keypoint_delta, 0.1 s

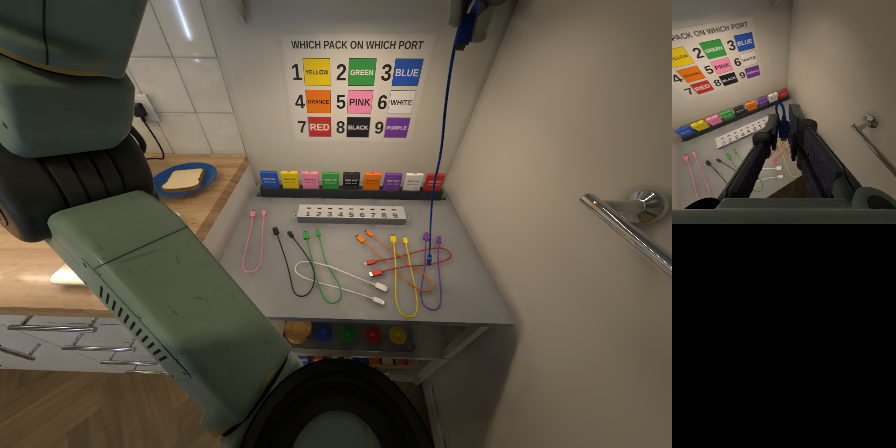R 125 0 284, 41 59 70, 87 -1 -50, 12. Base. Head 1 45. Camera 529, 0 70 71, 100 0 0

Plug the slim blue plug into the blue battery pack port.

R500500500510500494490500506 B500500500 E499500
